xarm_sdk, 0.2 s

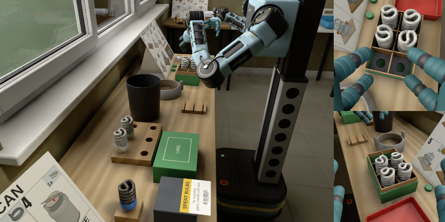R 300 -363 999, 40 86 -30, 91 -42 0, 112, tips 19 -66 131, 19 66 131, -19 66 131, -19 -66 131. L 383 -82 978, 13 -63 -77, -99 -16 -3, 39, tips 19 27 131, 19 -27 131, -19 -28 131, -19 27 131. Base. Camera 296 1252 1373, 13 -85 -51, -99 -15 0
right.set_servo_cartesian([300.4, -362.5, 999.4, -180.0, -72.4, 64.8])
right.set_gripper_position(850)
right.move_thumb(18.6, -65.9, 131.1)
right.move_index(18.6, 65.8, 131.2)
right.move_middle(-18.6, 65.8, 131.2)
right.move_ring(-18.6, -65.8, 131.2)
left.set_servo_cartesian([383.3, -81.8, 978.3, -177.6, -40.0, -82.5])
left.set_gripper_position(295)
left.move_thumb(18.6, 27.4, 130.9)
left.move_index(18.6, -27.5, 131.4)
left.move_middle(-18.6, -27.8, 130.8)
left.move_ring(-18.6, 27.0, 130.6)
base.move(0.0, 0.0, 0.0)

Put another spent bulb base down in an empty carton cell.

right.set_servo_cartesian([300.5, -362.5, 999.4, -179.9, -72.3, 64.7])
right.move_thumb(18.6, -65.8, 131.2)
right.move_index(18.6, 65.7, 131.2)
right.move_middle(-18.6, 65.7, 131.2)
right.move_ring(-18.6, -65.7, 131.2)
left.set_servo_cartesian([403.8, -20.4, 1001.3, -178.0, -44.4, -73.7])
left.set_gripper_position(293)
left.move_thumb(18.6, 27.5, 130.9)
left.move_index(18.6, -27.4, 131.5)
left.move_middle(-18.6, -28.0, 130.8)
left.move_ring(-18.6, 27.1, 130.6)
